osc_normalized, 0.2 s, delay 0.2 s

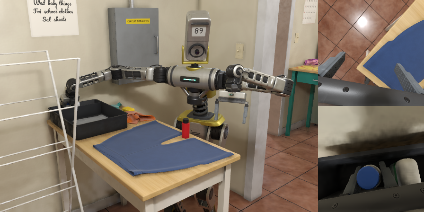R 309 -778 70, -18 -50 -85, -95 32 1, 37. L 425 330 203, 26 2 -97, 8 -100 0, 110. Base. Camera 1662 675 631, -84 -47 -28, -49 87 -1

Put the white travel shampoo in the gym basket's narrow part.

[0.002, 0.002, -0.030, 0.000, 0.000, 0.000, 0.39, 0.000, 0.000, 0.000, 0.000, 0.000, 0.000, -1.00, 0.000, 0.000, 0.000]
